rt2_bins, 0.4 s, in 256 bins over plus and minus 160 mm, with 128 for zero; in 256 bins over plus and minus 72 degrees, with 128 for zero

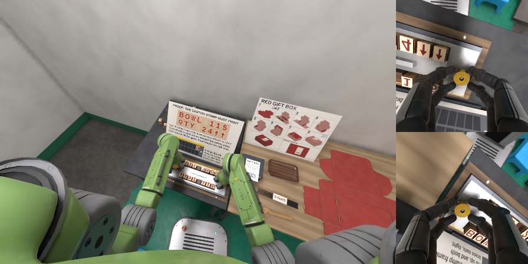R 356 -94 868, 0 1 -100, -43 90 1, 22, tips 18 -19 147, 18 19 146, -18 19 146, -18 -19 146. L 413 183 867, 0 0 -100, -5 100 0, 22, tips 18 19 147, 18 -19 147, -18 -19 147, -18 19 147. Base. Head 8 55. Camera 103 10 1674, 57 8 -82, 14 -99 0

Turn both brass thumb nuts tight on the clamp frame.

0 128 128 128 128 127 217 211 128 128 128 128 128 128 128 128 128 128 128 128 128 128 128 128 128 217 211 128 128 128 128 128 128 128 128 128 128 128 128 128 128 128 128 128
